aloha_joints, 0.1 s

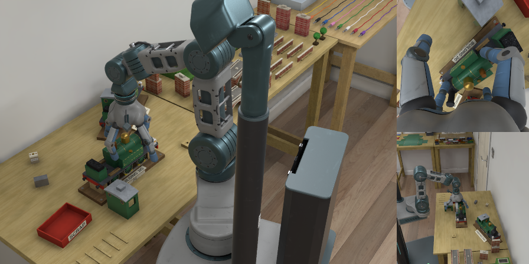R joints 68 -60 -3 124 0 59 7, 406 -197 125, 0 0 -100, 96 -27 0, 160, tips 0 -94 157, 62 0 157, 0 93 157, -62 0 158. Torso joints 576. Base. Camera -258 888 1121, 30 -74 -60, -93 -37 -1
[1.194, -1.044, -0.052, 2.158, -0.004, 1.032, 0.131, 1.00, 0.000, -0.094, 0.157, 0.062, 0.000, 0.157, 0.000, 0.093, 0.157, -0.062, 0.000, 0.158, 0.576, 0.000, 0.000, 0.000]

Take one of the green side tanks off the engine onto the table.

[1.193, -1.043, -0.038, 2.173, -0.003, 1.003, 0.130, 1.00, 0.000, -0.094, 0.158, 0.061, 0.000, 0.157, 0.000, 0.093, 0.158, -0.062, 0.000, 0.158, 0.576, 0.000, 0.000, 0.000]
